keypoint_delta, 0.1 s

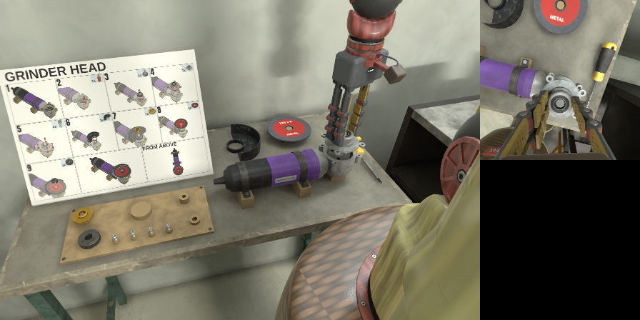R 223 410 589, 0 100 0, 86 0 52, 40. Camera 1345, -1 64 77, 100 2 0

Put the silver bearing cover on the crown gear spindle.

R500502500508501504492501494
